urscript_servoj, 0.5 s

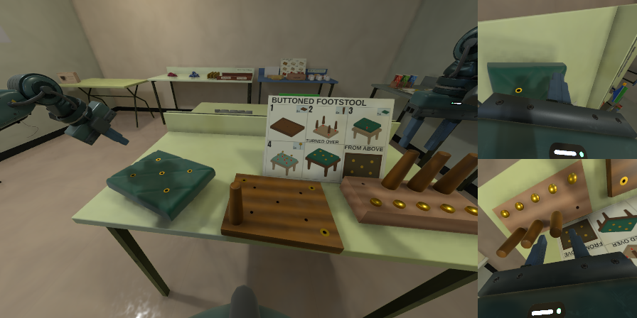R joints 117 59 -98 70 -82 110 -153, 489 -447 1003, -1 -1 -100, 28 96 -1, 44. L joints 96 68 -80 85 -85 73 -98, 568 393 955, 49 -23 -84, 76 -36 54, 0. Torso joints 257. Base. Camera 117 3 1203, 82 2 -57, 3 -100 0
servoj([2.0435, 1.0224, -1.7143, 1.2181, -1.4330, 1.9133, -2.6626]) # right
rq_move(153) # right
servoj([1.6674, 1.1789, -1.3899, 1.4763, -1.4763, 1.2803, -1.7172]) # left
rq_move(255) # left
set_torso([0.257])
set_base([0.000, 0.000, 0.0000])

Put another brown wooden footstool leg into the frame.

servoj([1.9344, 1.0987, -1.7264, 1.3335, -1.4538, 1.7880, -2.6280]) # right
set_base([0.000, 0.000, 0.0001])
